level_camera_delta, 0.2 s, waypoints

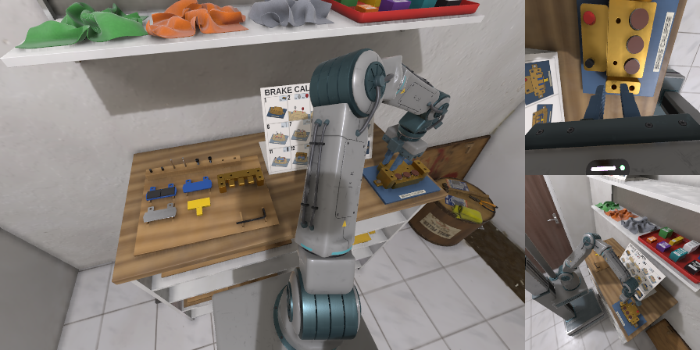R 426 522 510, 1 100 0, 40 0 -91, 22. Base. Head -15 49. Camera 611, 0 75 66, 100 0 0

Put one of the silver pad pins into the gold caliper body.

R442497503499487500500 B500500500 E501500
